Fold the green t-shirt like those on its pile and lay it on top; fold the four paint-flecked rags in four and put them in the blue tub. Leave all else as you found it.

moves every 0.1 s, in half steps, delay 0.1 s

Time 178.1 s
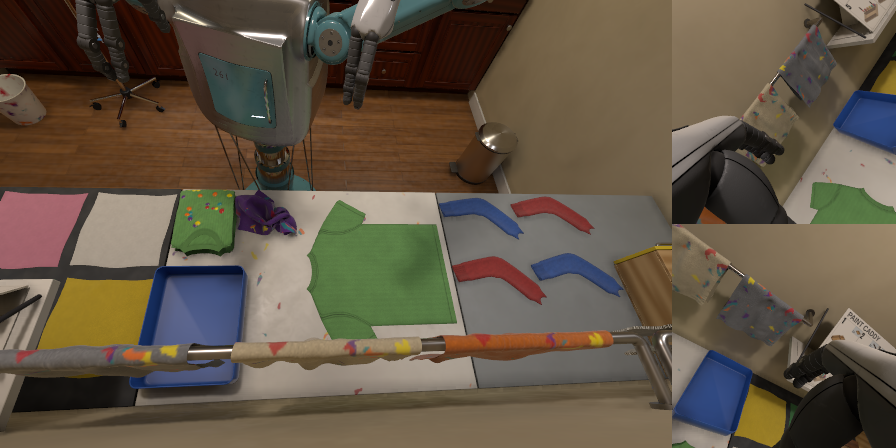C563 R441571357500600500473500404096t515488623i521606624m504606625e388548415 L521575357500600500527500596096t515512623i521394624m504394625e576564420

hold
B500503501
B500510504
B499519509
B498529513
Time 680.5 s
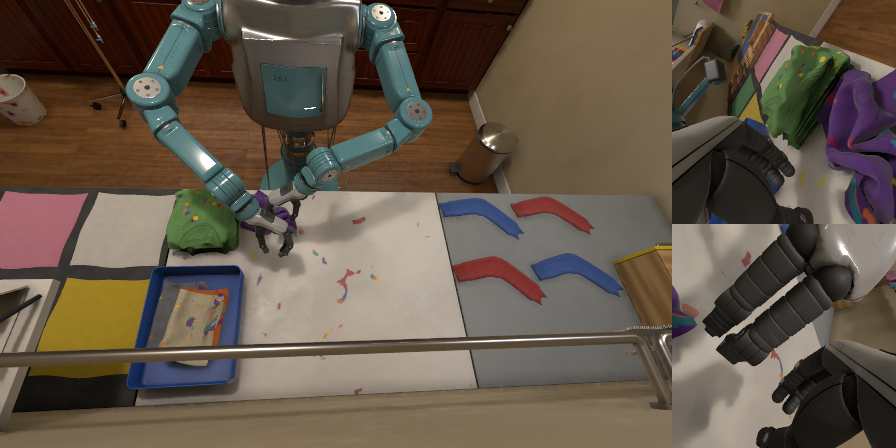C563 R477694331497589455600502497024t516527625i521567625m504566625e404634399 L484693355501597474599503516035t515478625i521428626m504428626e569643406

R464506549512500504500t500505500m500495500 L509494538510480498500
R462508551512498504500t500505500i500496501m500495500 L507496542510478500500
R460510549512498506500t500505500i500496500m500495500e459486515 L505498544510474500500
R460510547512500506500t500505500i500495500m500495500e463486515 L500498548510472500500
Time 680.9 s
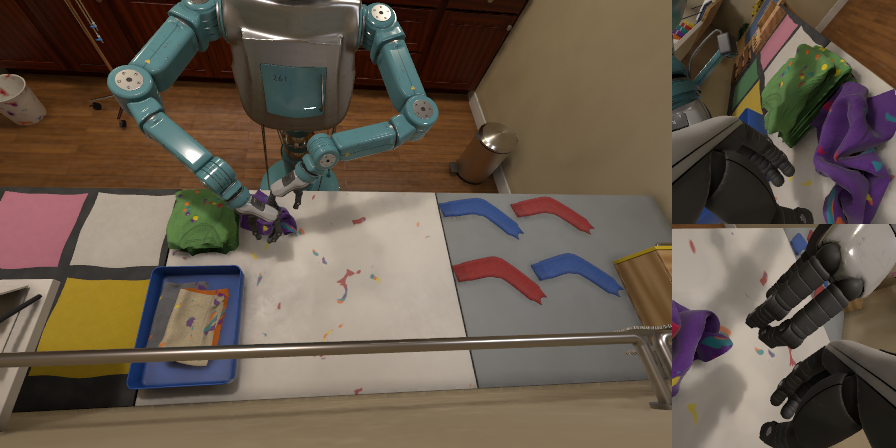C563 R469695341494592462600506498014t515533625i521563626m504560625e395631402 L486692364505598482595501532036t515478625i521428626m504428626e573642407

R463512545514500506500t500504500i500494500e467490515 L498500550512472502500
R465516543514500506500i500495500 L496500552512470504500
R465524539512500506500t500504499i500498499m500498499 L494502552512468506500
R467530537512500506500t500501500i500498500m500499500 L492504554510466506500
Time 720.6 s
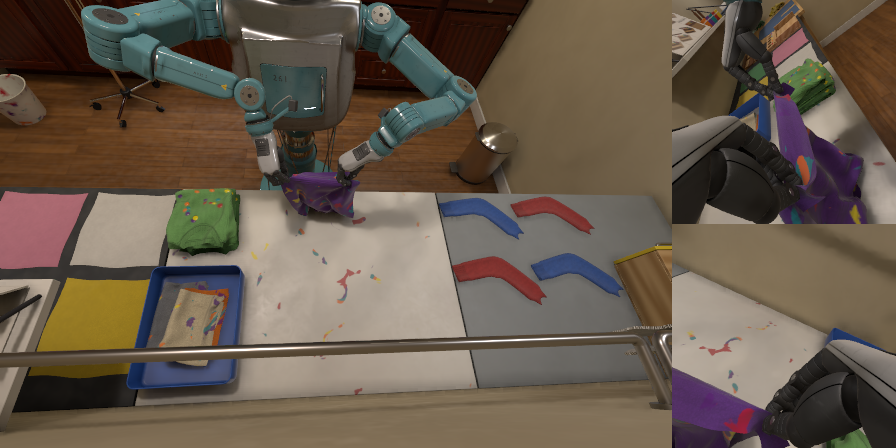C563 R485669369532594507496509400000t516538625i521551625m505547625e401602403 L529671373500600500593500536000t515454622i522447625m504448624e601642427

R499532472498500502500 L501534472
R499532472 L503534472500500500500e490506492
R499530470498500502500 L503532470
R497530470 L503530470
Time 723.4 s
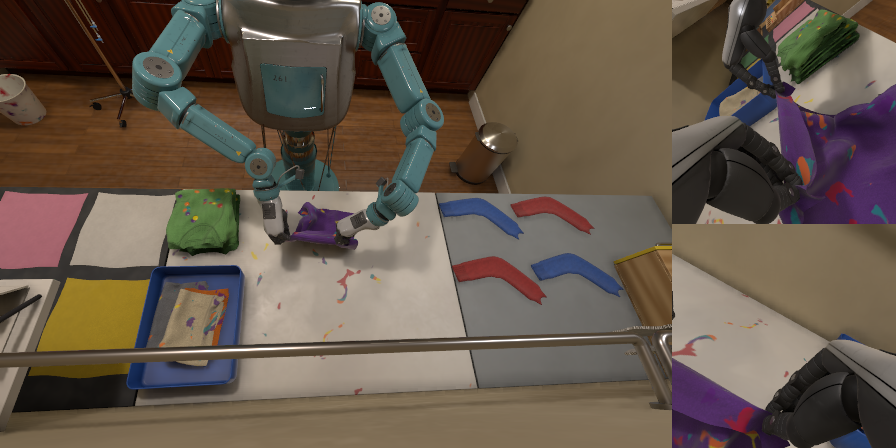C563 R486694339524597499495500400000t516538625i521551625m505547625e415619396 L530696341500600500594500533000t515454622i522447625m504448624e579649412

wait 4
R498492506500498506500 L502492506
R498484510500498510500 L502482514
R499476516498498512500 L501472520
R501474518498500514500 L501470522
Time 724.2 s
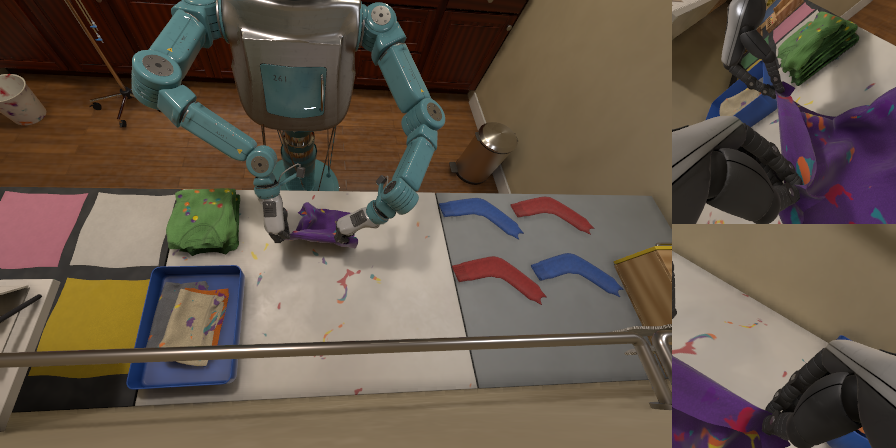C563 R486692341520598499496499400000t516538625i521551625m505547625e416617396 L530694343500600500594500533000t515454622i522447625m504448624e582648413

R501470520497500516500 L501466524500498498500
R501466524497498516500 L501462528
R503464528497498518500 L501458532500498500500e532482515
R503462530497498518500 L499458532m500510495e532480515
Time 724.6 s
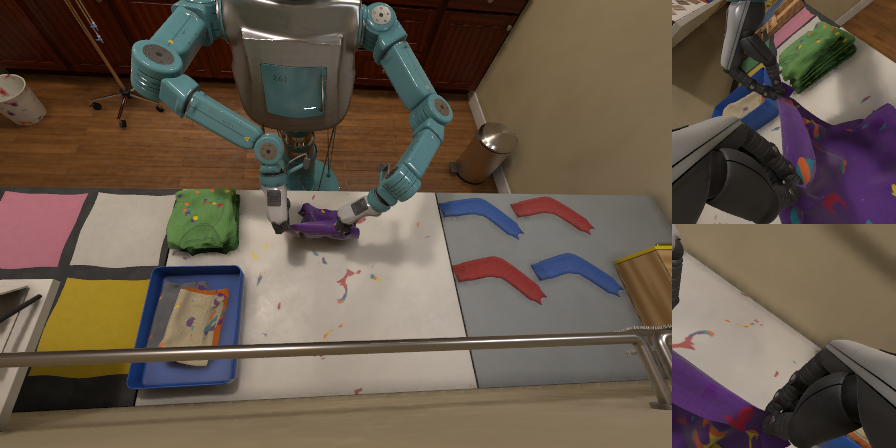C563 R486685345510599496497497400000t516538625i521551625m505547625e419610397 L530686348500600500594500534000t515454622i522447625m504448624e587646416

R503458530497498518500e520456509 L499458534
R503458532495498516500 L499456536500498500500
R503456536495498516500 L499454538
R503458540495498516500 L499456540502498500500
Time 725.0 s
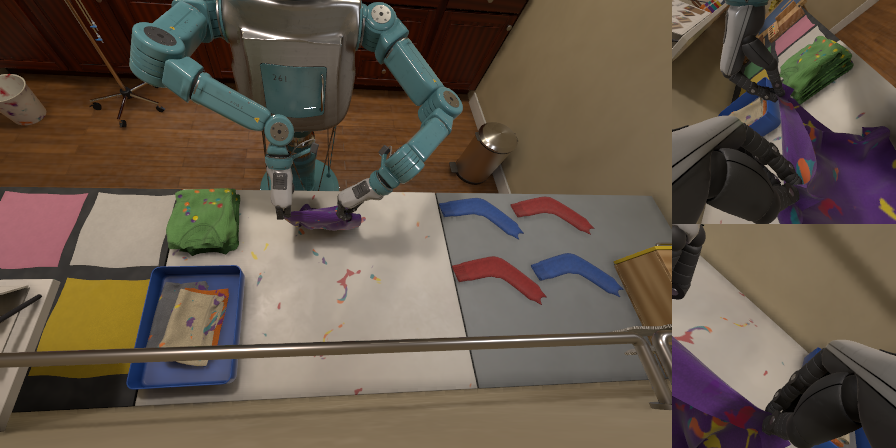C563 R487676352498600493499493400000t516538625i521551625m505547625e422602399 L529677355500600499594500534000t515454621i522447625m502449624e593642419

R503454538495498516500 L501456540502496500500t505475486
R503454540496498514500 L501456542
R501454542496498514500e515456519 L499456542500498500500
R501456544496498514500 L499458540500498500500
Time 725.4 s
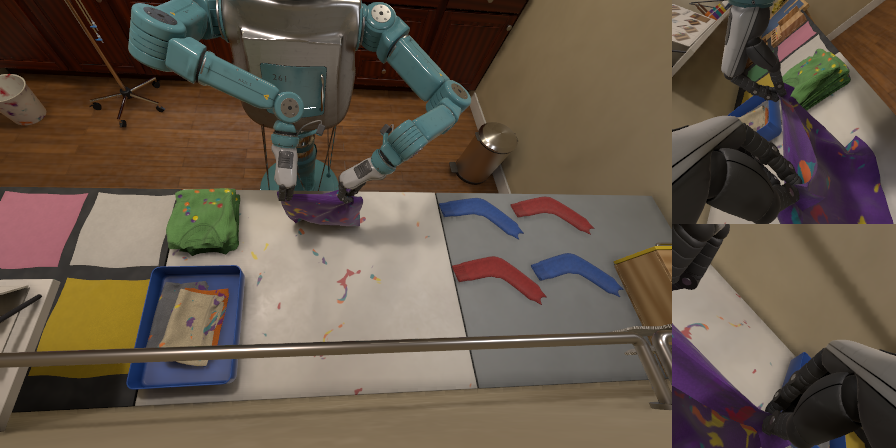C563 R487667360487599490501490401000t516538625i521551625m505547625e425594402 L529668363500600500593500536000t515454621i522447625m502449624e597639422

R501456542496498512500 L499460540
R501456540496498512500 L499462538502498500500
R499460540498498510500 L499464536
R501462538498500508500 L499466534
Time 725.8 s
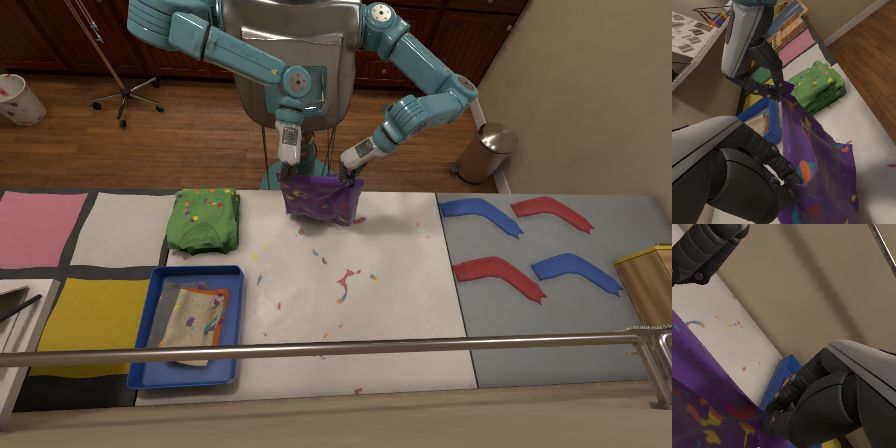C563 R486658369479597486504486401000t516538625i521551625m505547625e427586406 L529659372500600500593500537000t515454621i522447625m502449624e601635425

R501464536500500508500 L499468532
R499466532500500508500 L499470528
R499472528 L499474524
R499476524500502504500e505478516 L499480520
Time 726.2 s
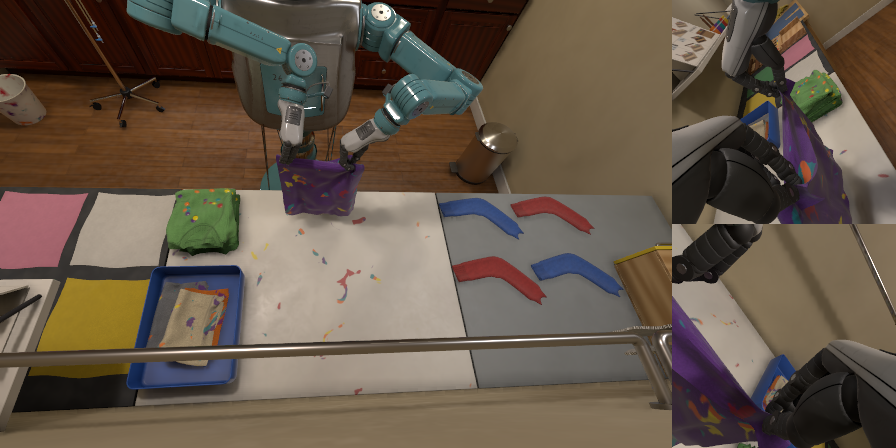C563 R486650376474595485505486401000t516538625i521551625m505547625e428581409 L529653378500600500593500537000t515454621i522447625m502449624e602633426

R499486516 L502488512
R500494506
hold
hold
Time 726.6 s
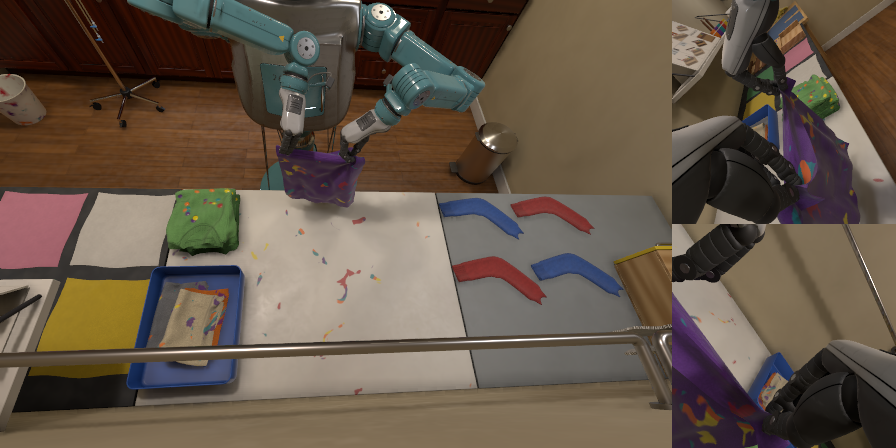C563 R486648379473595485504486401000t516538625i521551625m505547625e429579410 L529651380500600500593500537000t515454621i522447625m502449624e603632427

hold
hold
hold
hold
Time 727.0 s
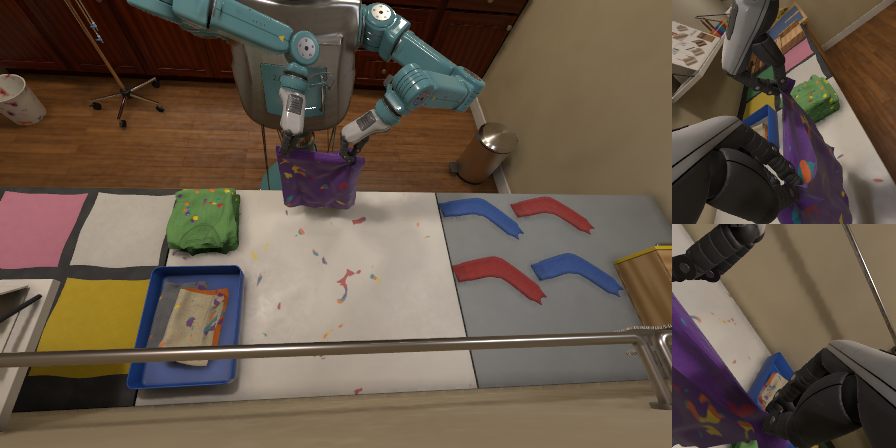C563 R486648379473595485504486401000t516538625i521551625m505547625e429579410 L529651380500600500593500537000t515454621i522447625m502449624e603632427

hold
hold
hold
hold
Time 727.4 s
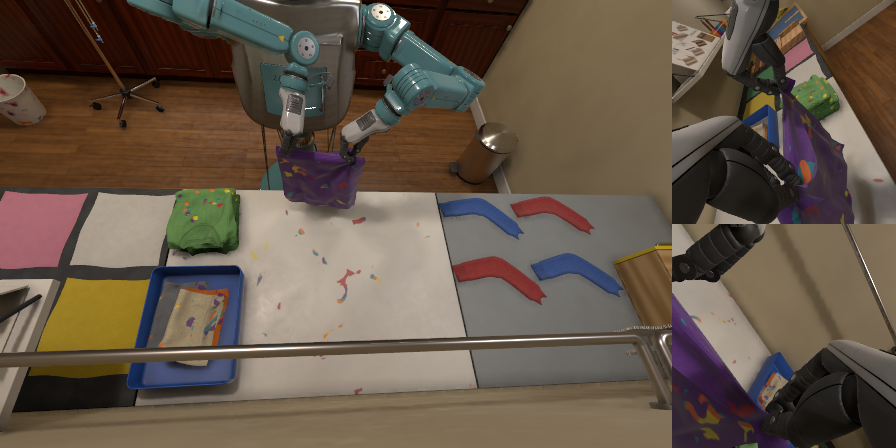C563 R486648379473595485504486401000t516538625i521551625m505547625e429579410 L529651380500600500593500537000t515454621i522447625m502449624e603632427

hold
hold
hold
hold
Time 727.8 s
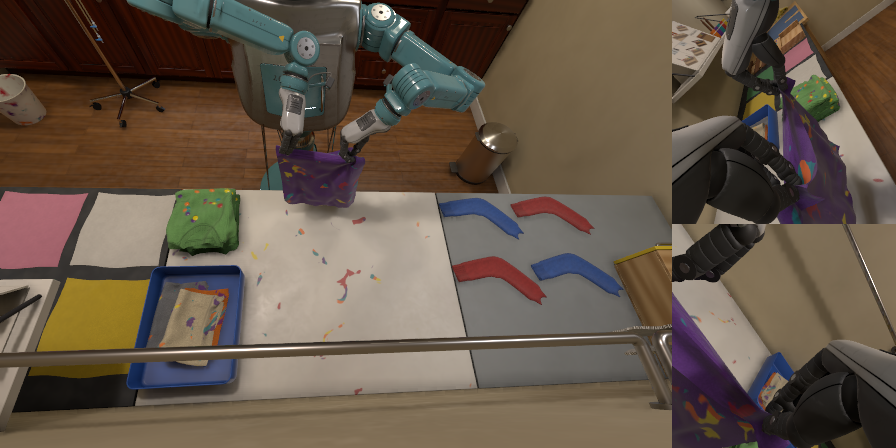C563 R486648379473595485504486401000t516538625i521551625m505547625e429579410 L529651380500600500593500537000t515454621i522447625m502449624e603632427

hold
hold
hold
hold
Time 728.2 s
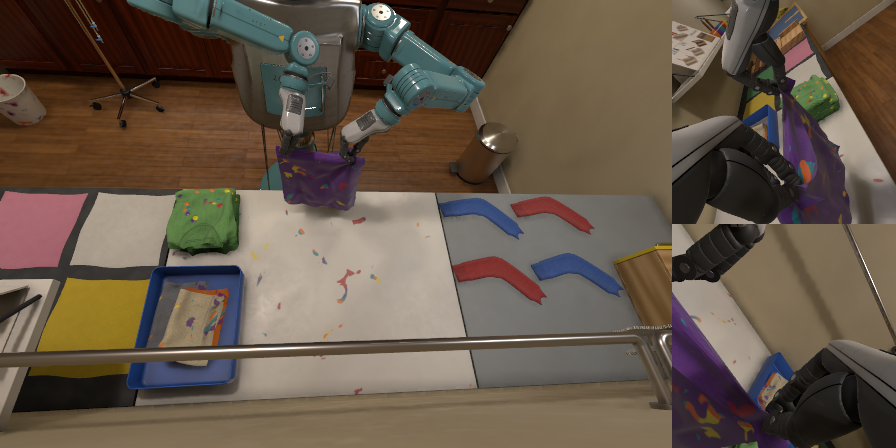C563 R486648379473595485504486401000t516538625i521551625m505547625e429579410 L529651380500600500593500537000t515454621i522447625m502449624e603632427

hold
hold
hold
hold
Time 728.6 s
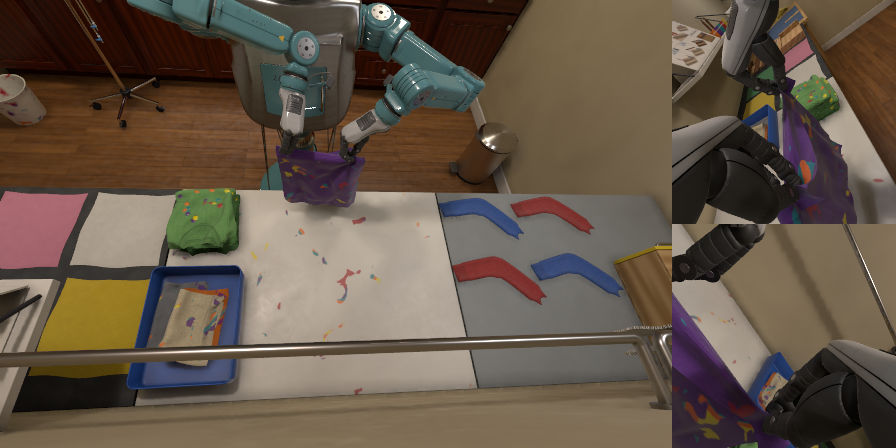C563 R486648379473595485504486401000t516538625i521551625m505547625e429579410 L529651380500600500593500537000t515454621i522447625m502449624e603632427

hold
hold
hold
hold
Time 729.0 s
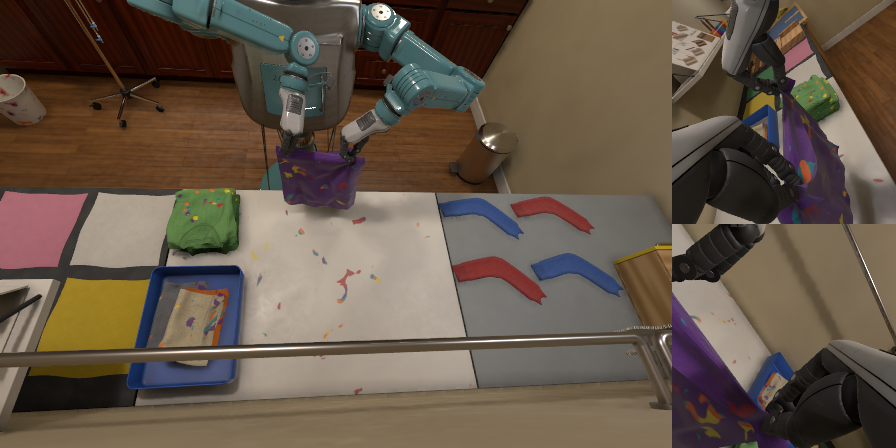C563 R486648379473595485504486401000t516538625i521551625m505547625e429579410 L529651380500600500593500537000t515454621i522447625m502449624e603632427

hold
hold
hold
hold
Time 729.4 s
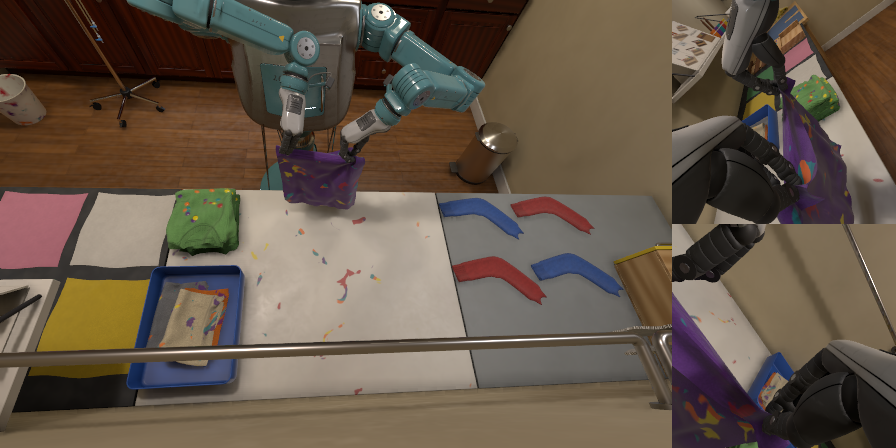C563 R486648379473595485504486401000t516538625i521551625m505547625e429579410 L529651380500600500593500537000t515454621i522447625m502449624e603632427

hold
hold
hold
hold
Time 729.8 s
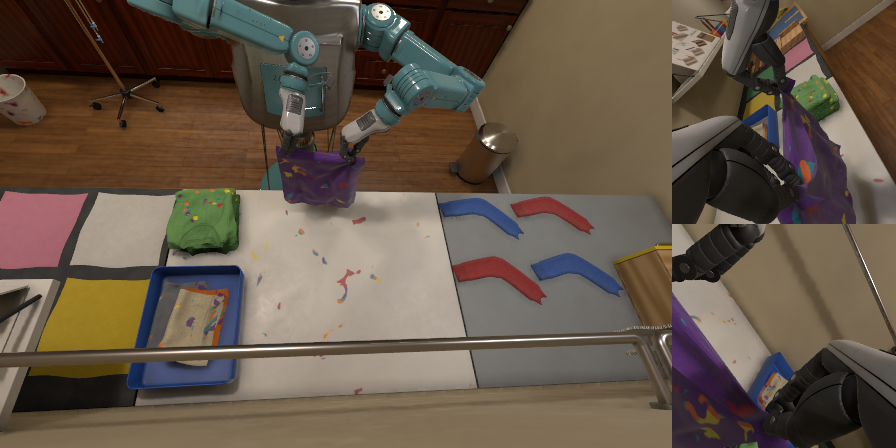C563 R486648379473595485504486401000t516538625i521551625m505547625e429579410 L529651380500600500593500537000t515454621i522447625m502449624e603632427

hold
hold
hold
hold
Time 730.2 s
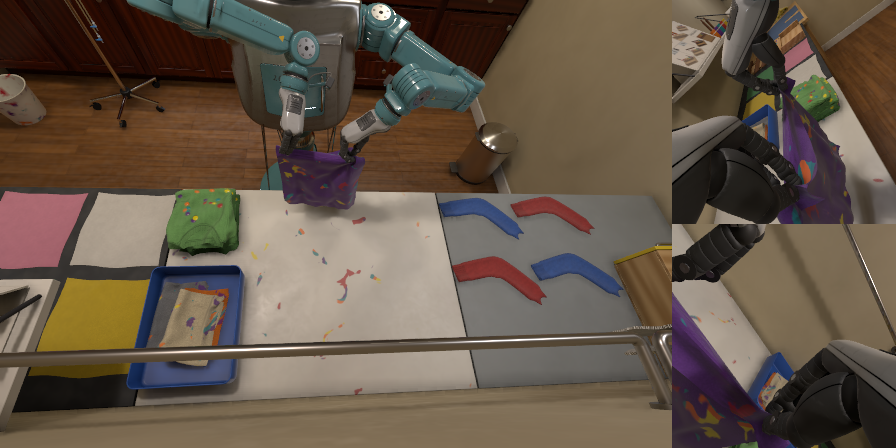C563 R486648379473595485504486401000t516538625i521551625m505547625e429579410 L529651380500600500593500537000t515454621i522447625m502449624e603632427

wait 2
R500508498502500500500 L500508498
R500516498 L500516498
R500522496502500500500 L500522496
R500524496 L502524496
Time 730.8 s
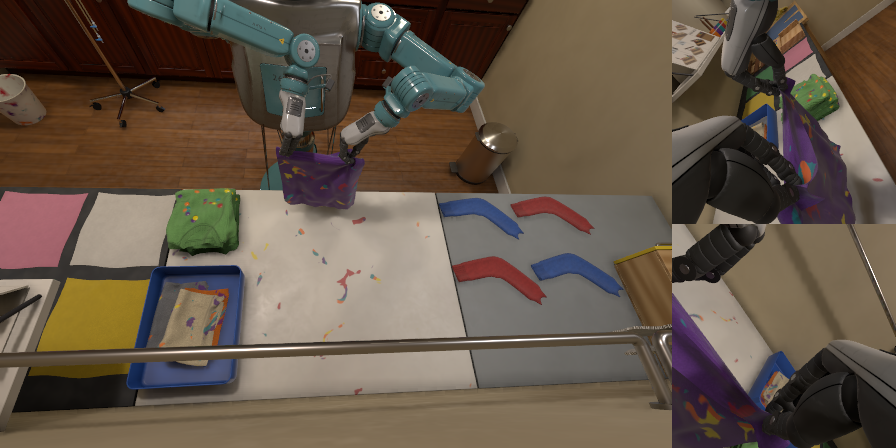C563 R486650378473595486504487401000t516538625i521551625m505547625e430581409 L529653380500600500593500537000t515454621i522447625m502449624e603633427

R498524494502500500500 L502524496
R498524494504500500500 L500524494
R498524492 L500526492
R500526490502500500500 L500528490
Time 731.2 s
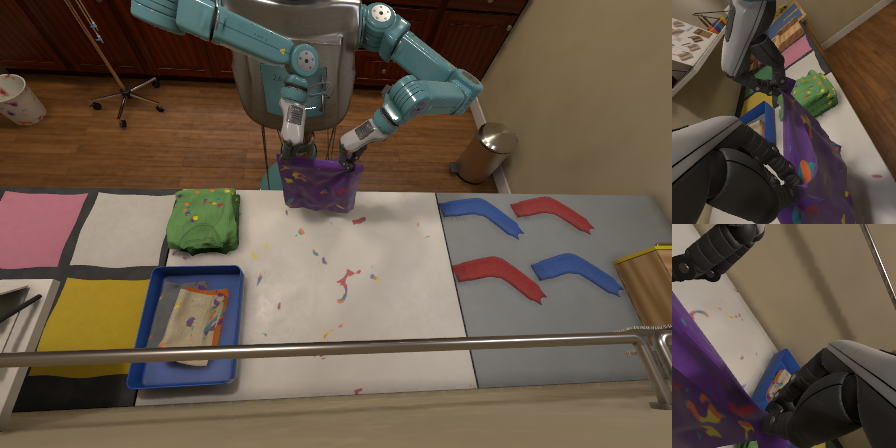C563 R486655377473596488504489401000t516538625i521551625m505547625e430584407 L529658379500600500593500537000t515454621i522447625m502449624e603636428

R500526486502498500500 L502528488
R499526484504498502500 L500526486
R499526480504500502500 L501526480
R501526476 L501524476
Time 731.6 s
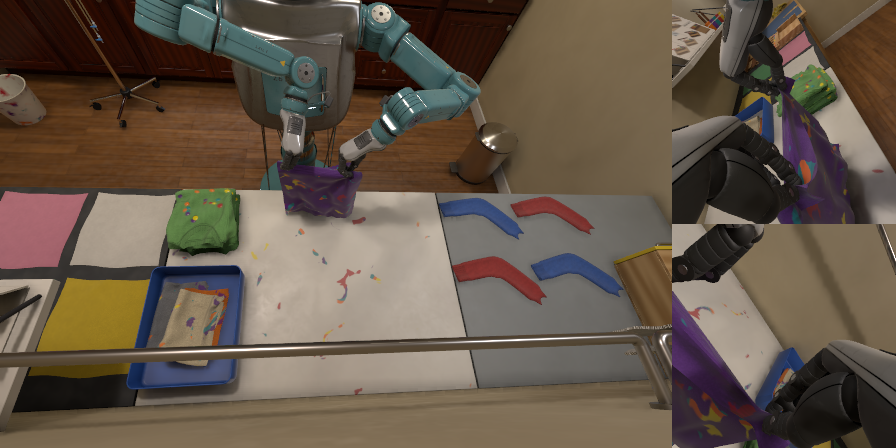C563 R486660374472596490504491400000t516538625i521551625m505547625e431587405 L529664376500600500593500537000t515454621i522447625m502449624e602638427

R501526472502500500500 L503526474500502500500
R499526472502500500500e504516492 L503526474
R499526472502500500500e504516492 L501526472
R499528472502500500500e500516492 L501526474
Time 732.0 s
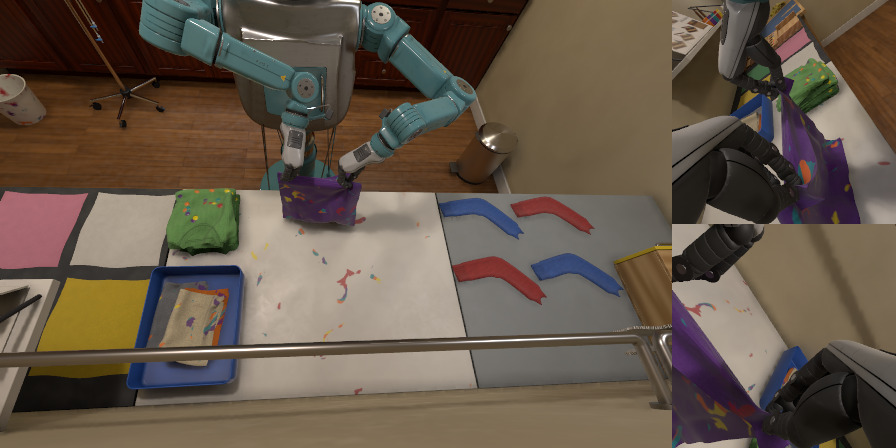C563 R487666369472596492504493400000t516538625i521551625m505547625e432591403 L529669370500600501593500536000t515454621i522447625m502449624e600641425

R501528472502500498500 L503528474
R501530474502500498500 L503530474498502498500
R499530472502500500500 L503528472
R499530472502500500500 L501528472
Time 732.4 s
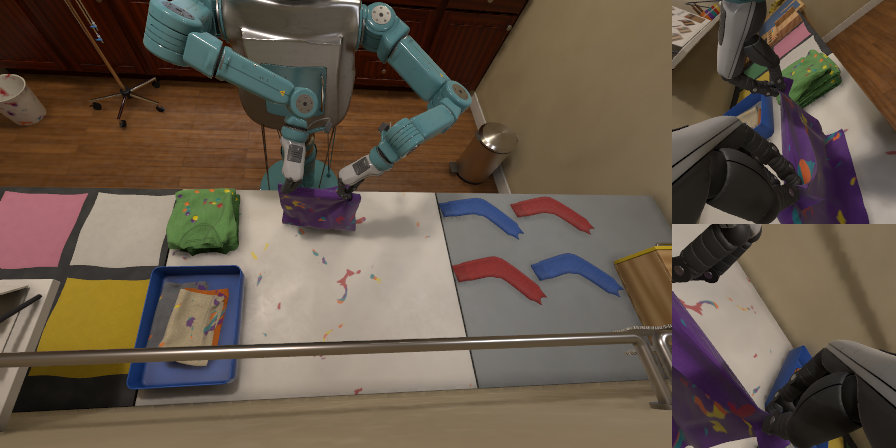C563 R487671364473596494504495400000t516538625i521551625m505547625e432595402 L529674366500600500594500535000t515454621i522447625m502449624e598642424

R501528472e498534488 L501528472500500500500e488504490
R499528472502498498500e495542484 L503528472
R499528470e494538486 L503526472
R499528470 L501526472
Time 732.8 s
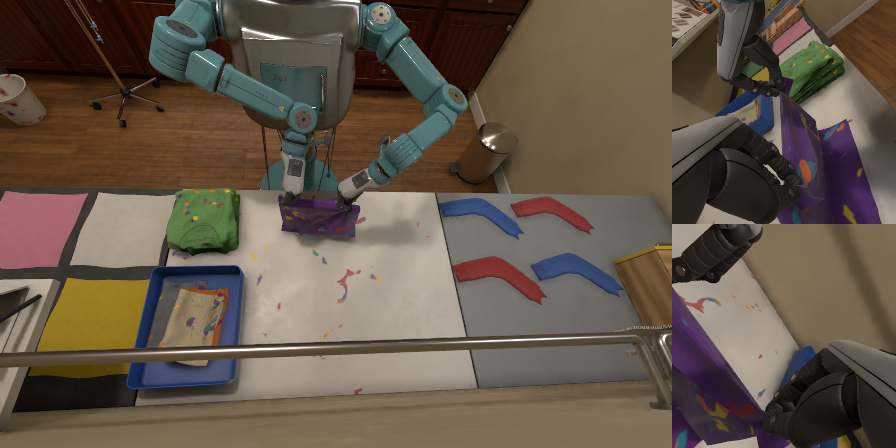C563 R487677358474596495504496400000t516538625i521551625m505547625e432601399 L529680360500600500594500535000t515454621i522447625m502449624e595644422

R499528470500500500500 L501526472
R499526470 L503522472
R499526472 L503522474500502500500
R501524472500500498500 L503522472
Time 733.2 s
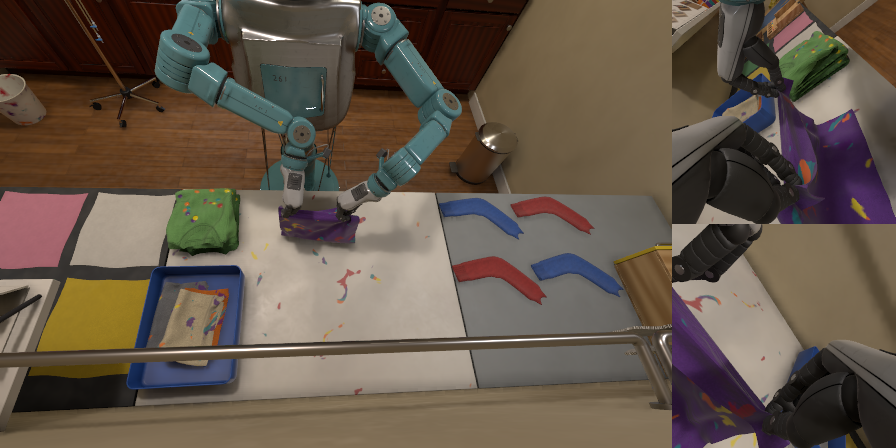C563 R487683352474596496504497400000t516538625i521551625m505547625e434608398 L530686353500600500594500535000t515454621i522447625m502449624e591646418

R499524472 L501522472
R499522472e496536494 L501522472
R499522472e498540494 L501520474
R499522472e506532496 L503518474
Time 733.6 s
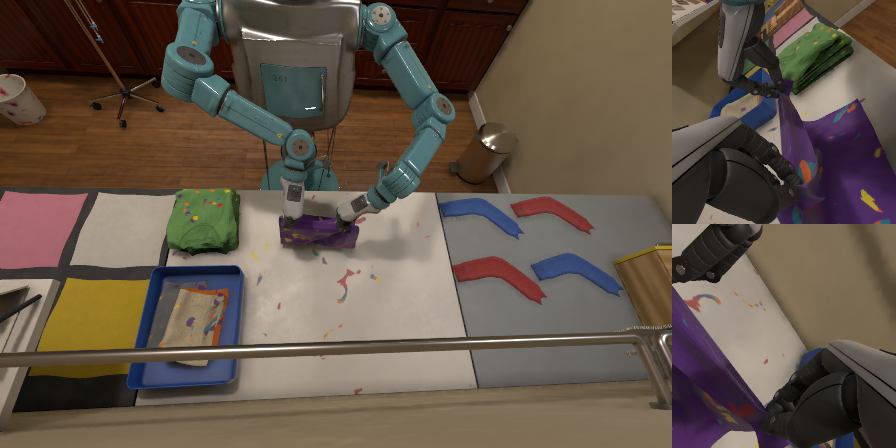C563 R488688346475597496504497400000t516538625i521551625m505547625e434615396 L530690348500600501594500534000t515454621i522447625m502449624e586647416

R499520474e508522498 L503518474
R499518474e508516500 L501516476498502500500
R499516476498500498500 L501516478
R499514476 L501514478
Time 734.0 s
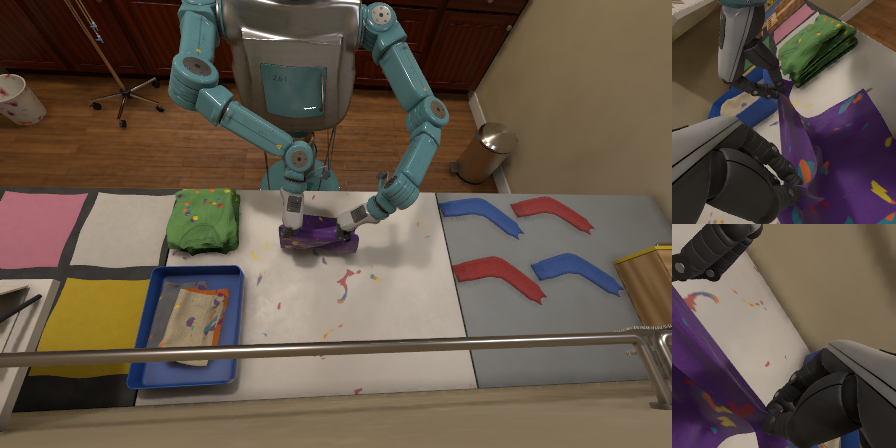C563 R488692341475597496504497400000t516538625i521551625m505547625e436619396 L530694343500600500594500533000t515454621i522447625m502449624e581648413

R501514478 L503512478
R501514480 L503512480
R501512482e502526500 L503510482
R499512484e498526500 L500508486
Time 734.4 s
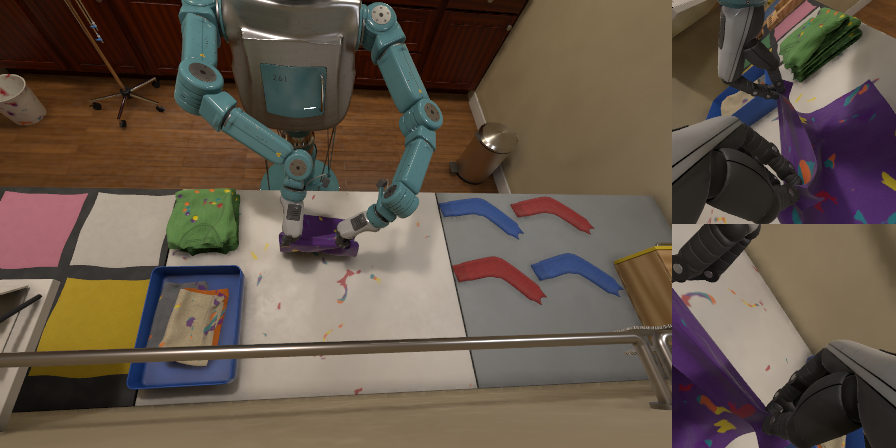C563 R488694337476597496504496400000t516538625i521551625m505547625e437623396 L530697339500600500594500533000t515454621i522447625m502449624e577648411

R496506490500500500500e498516500 L500504492
R498502496
L502500500
hold
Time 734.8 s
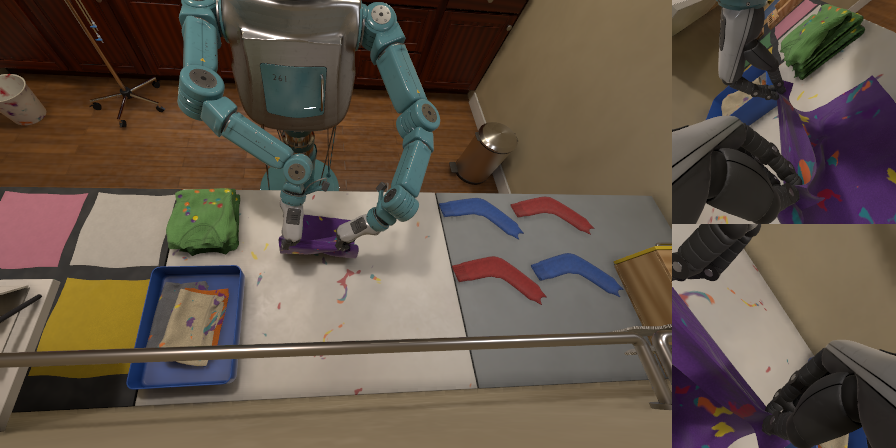C563 R488695336476597496504496400000t516538625i521551625m505547625e437625396 L530697338500600500594500533000t515454621i522447625m502449624e575648410

hold
R500500512 L500502506500502500500
R499500524 L502506512500504500500
R499502532 L501508516500506498500
R499506532500502498500 L501508516500506498500
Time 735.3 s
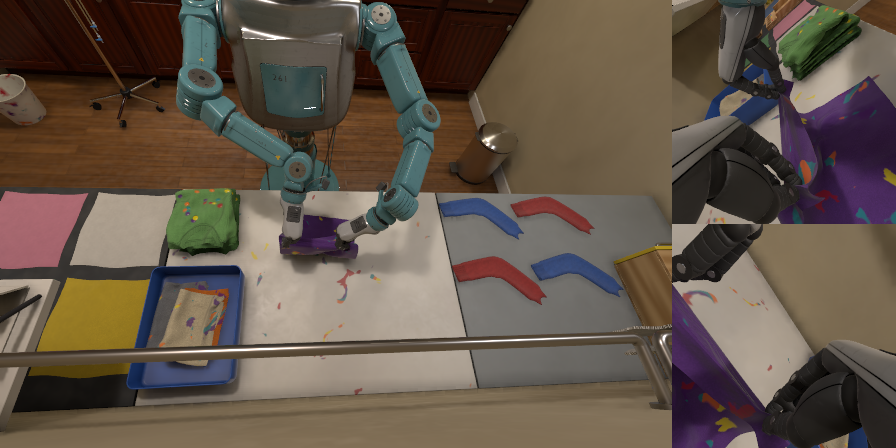C563 R488695339476597495504496400000t516538625i521551625m505547625e436624396 L530698339500600500595500531000t515454621i522447625m502449624e577649411

R499508534 L501512518500508500500
R501510536 L503514520500508500500
R501512536 L503514522500508500500
R501512534500502498500e494494500 L501514522502508500500
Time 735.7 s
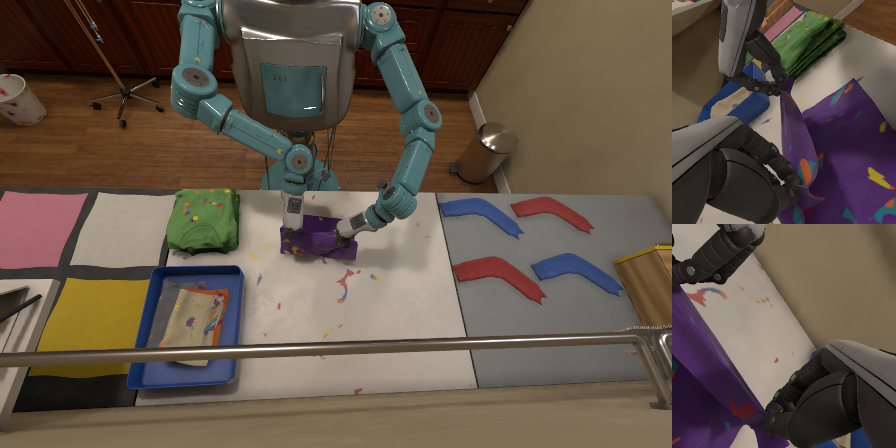C563 R488697346477597495503496400000t516538625i521551625m505547625e433624396 L531700343500600500596500526000t515454621i522447625m502449624e579651413

R499514534 L501516522502508500500
R499516532 L503518522500508500500
R501520530500502498500 L503520522500508500500
R501524530500504498500 L503520520500508500500
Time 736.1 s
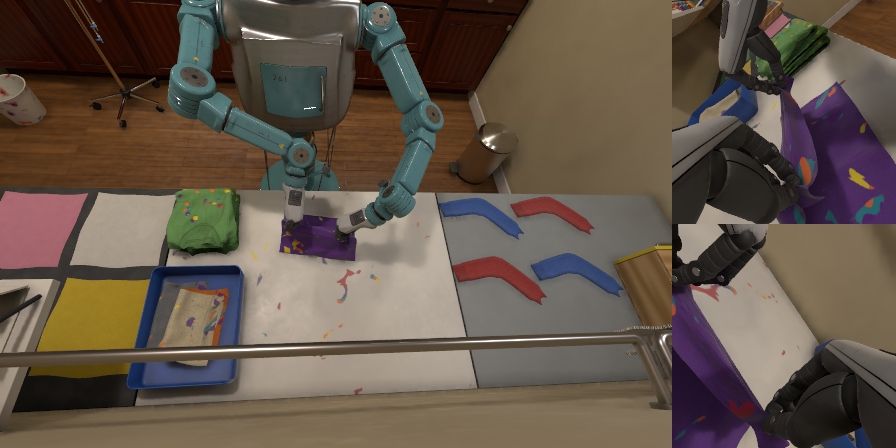C563 R488700353478597495502496400000t516538625i521551625m505547625e432625396 L531704347500600500598500521000t515454621i522447625m502449624e581653415

R499526528500504498500 L503520520500508500500
R499526526500502498500 L503520520500508500500
R501524522498502498500 L503520518500508498500
R501522518498502498500 L502518514500506498500
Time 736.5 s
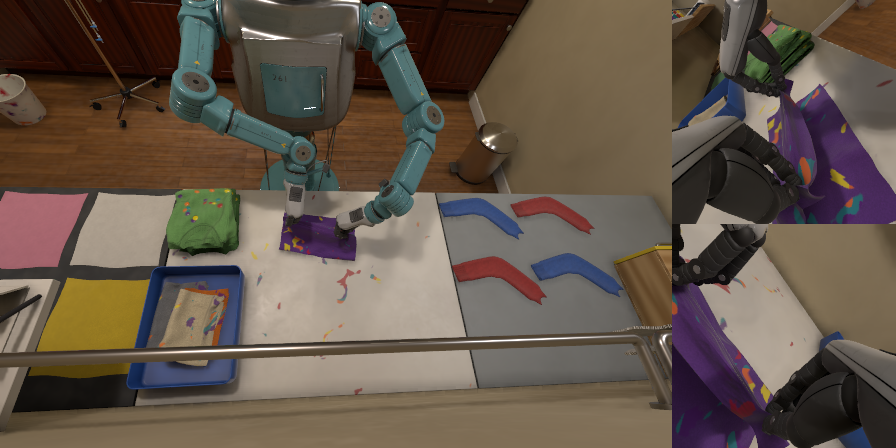C563 R489705359480598495500495400000t516538625i521551625m505547625e432628396 L531708352500600500599500515000t515454621i522447625m502448624e583655417

R500516512 L502512508
hold
hold
hold
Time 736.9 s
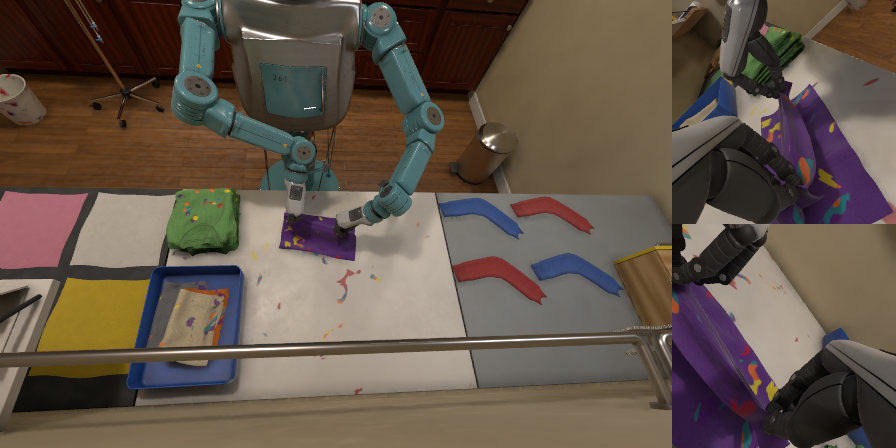C563 R489708361481598495499494400000t516538625i521551625m505547625e432629396 L531710353500600500599500513000t514454621i522447625m502449624e583656418

R500490490502500500500 L502494494
R499480482 L500486488500498500500
R497472474502498502500 L501480482500496500500
R497472472 L499480480500496500500
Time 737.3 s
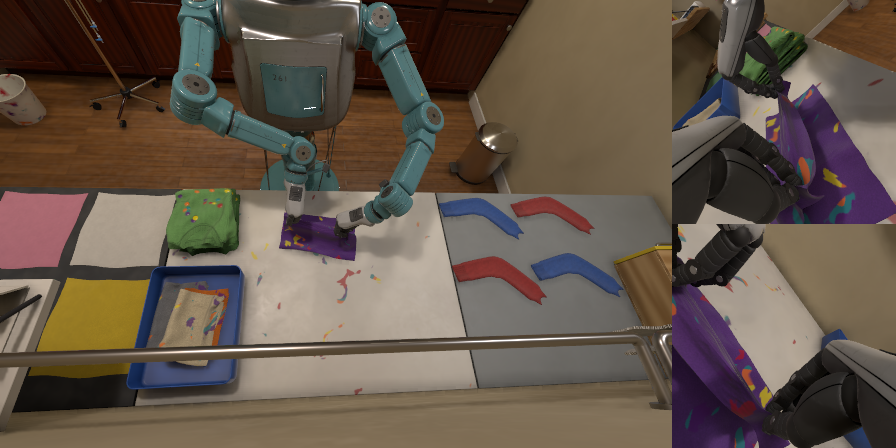C563 R489704358481598496500495400000t516538625i521551625m505547625e432627396 L531707351500600500599500514000t515454621i522447625m502449624e582655416

R499472468502498502500e502478500 L501478478500494500500
R499472464502498502500 L501478478500494500500
R499472462502498504500 L501480476500494500500
R499474460 L501480476500492498500
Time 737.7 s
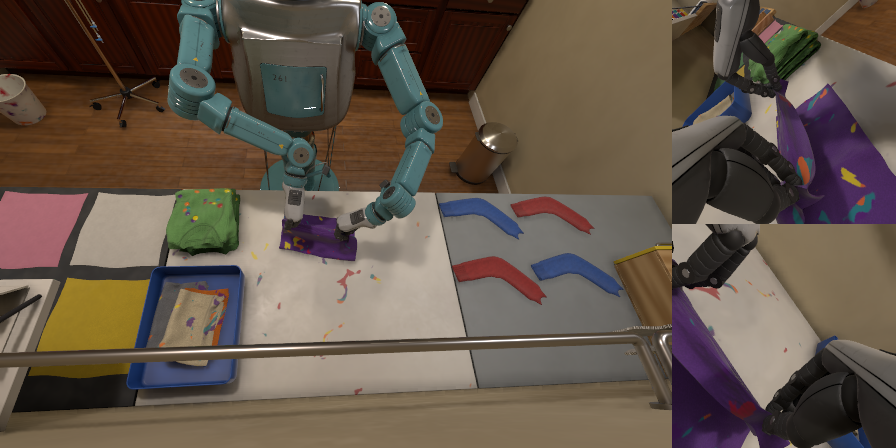C563 R488699351479598497501497400000t516538625i521551625m505547625e433624396 L531703347500600500598500518000t515454621i522447625m502449624e580652414

R499480458500498502500 L501482476500492498500
R499486458500496502500 L501484478500492500500
R499494458 L501486480500494500500
R499502460 L501490480500494500500
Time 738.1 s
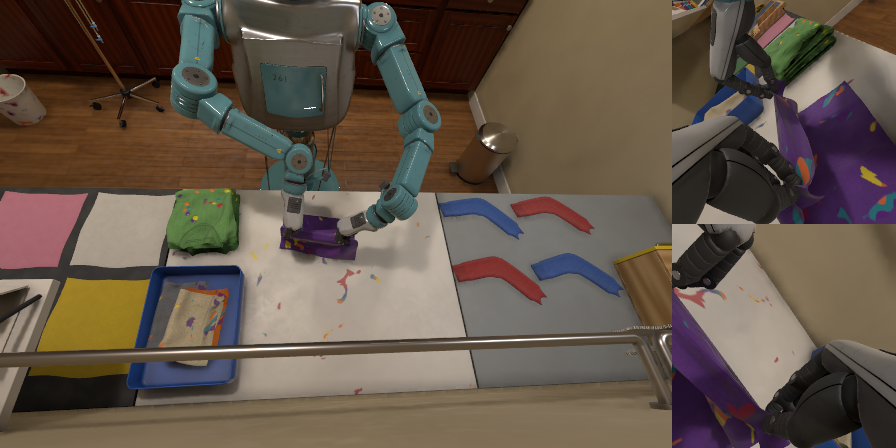C563 R488696342478597497502497400000t516538625i521551625m505547625e434624396 L531700342500600500597500523000t515454621i522447625m502449624e577650412

R499508464498498500500 L501492482500494500500
R499512468498496500500 L498494486
R499508480 L500496492
R498504490
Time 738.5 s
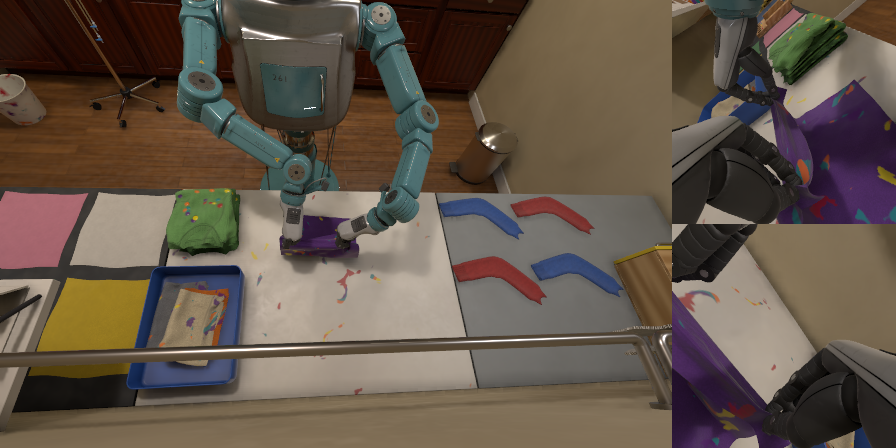C563 R488698336478597496504497400000t516538625i521551625m505547625e436627396 L531698339500600500597500526000t515454622i522447625m502449624e575649410

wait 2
R500500500
hold
R500500504 L500500502
R500506512500502500500 L502506510500502500500
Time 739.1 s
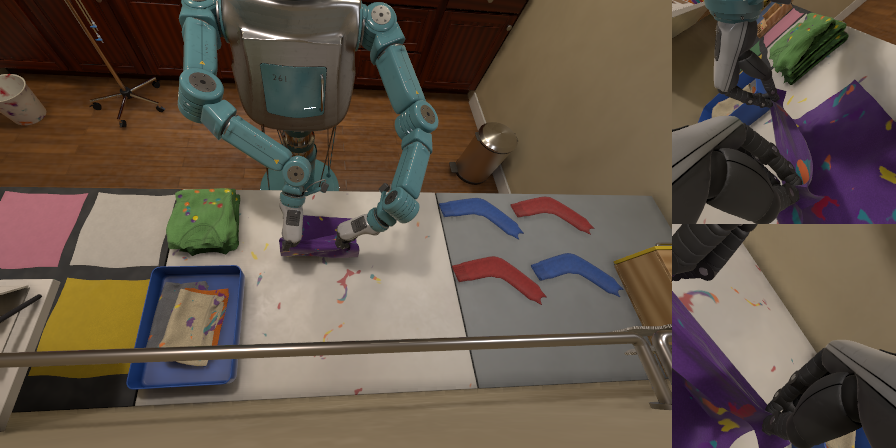C563 R488698336478597496504496400000t516538625i521551625m505547625e436627396 L531698339500600500597500526000t515454622i522447625m502449624e575649410

R499510522e498494500 L501510520500506500500e522504511
R501516528500502500500 L503514524500508500500
R501516528500502500500 L503518526500508500500
R501520528500502500500 L503522526500508500500
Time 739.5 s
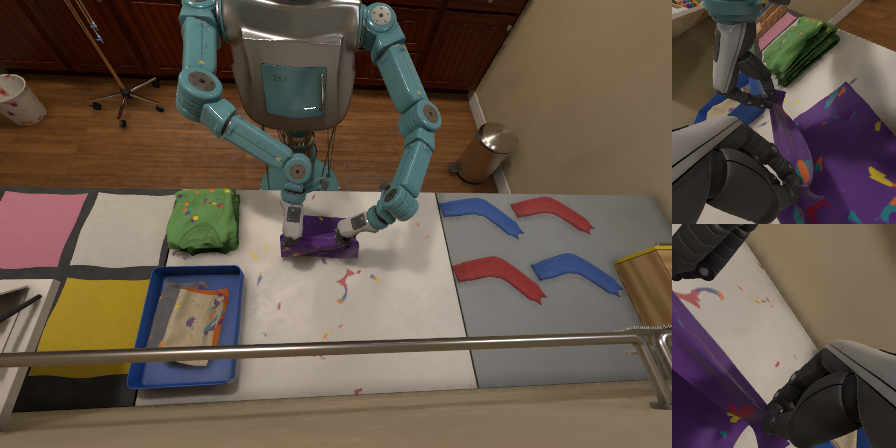C563 R488700341478597496503496400000t516538625i521551625m505547625e436627396 L531700343500600500598500522000t515454621i522447625m502449624e579650412

R501524528498502500500 L501522526500508500500
R501526528498502498500 L503524528500508500500
R501528528498502498500 L503526528500508500500
R501526528500502498500 L501526528500508500500
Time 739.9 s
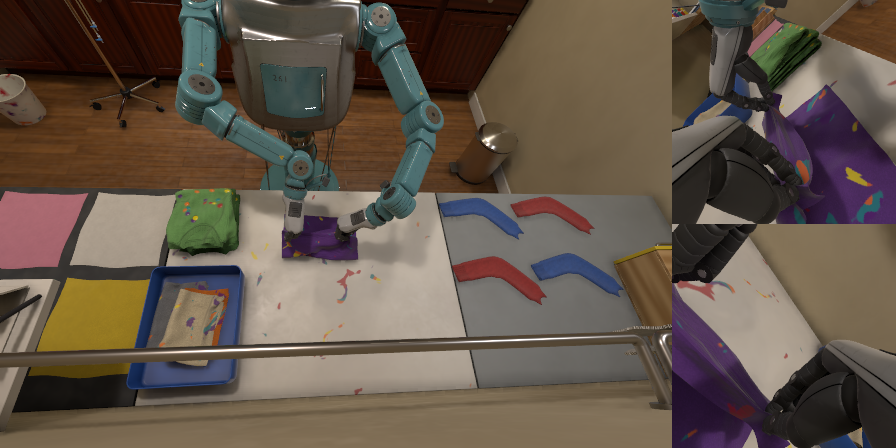C563 R489704346479598495502495400000t516538625i521551625m505547625e435628396 L531705348500600500599500517000t515454621i522447625m502449624e581653415

R501524528500502498500 L503524526500506500500
R501522528 L501522526500506500500
R499522526500502498500 L501520524500506500500
R499520524 L501518522502506500500
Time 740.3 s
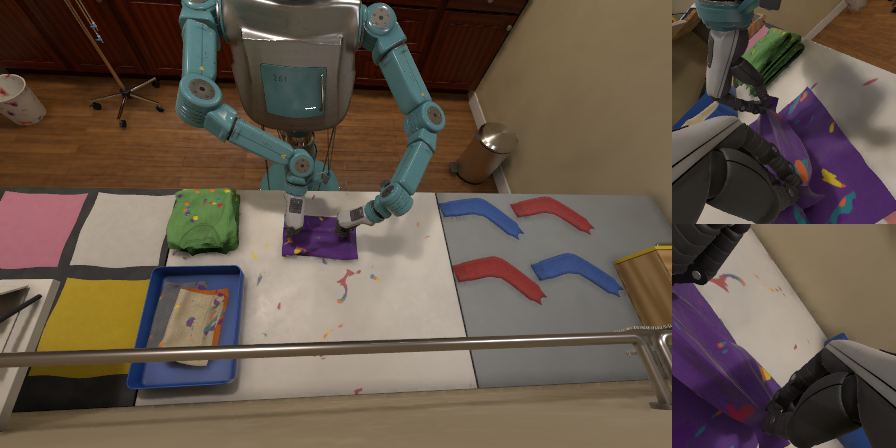C563 R489710352480598495500495400000t516538625i521551625m505547625e434632396 L532710354500600500599500512000t514454621i522447625m502449624e585657419

R499516518 L501514516
R500508510 L500508508
hold
L500500500
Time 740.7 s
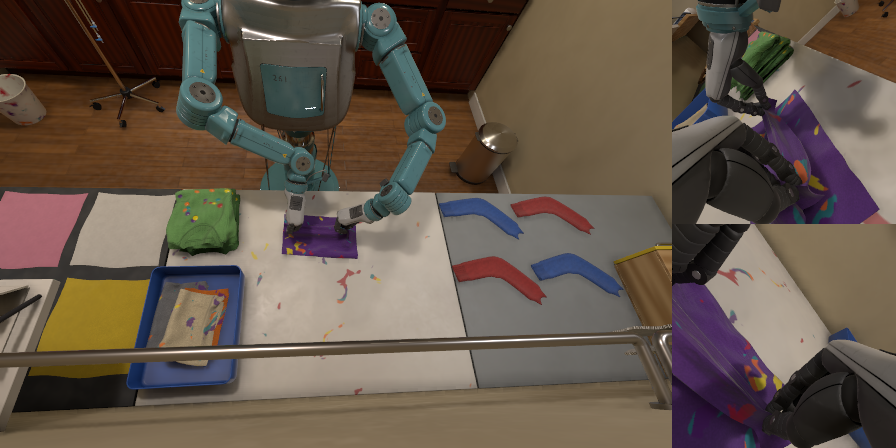C563 R489713356481598495499495400000t516538625i521551625m505547625e434633396 L532713357500600500600500510000t514454621i522447625m502449624e585658420

hold
R500500500
hold
R500502502 L500500502
R500504508 L502504506500502500500
R500508512498500498500 L502508510500504500500
R497510516 L502508514500504500500
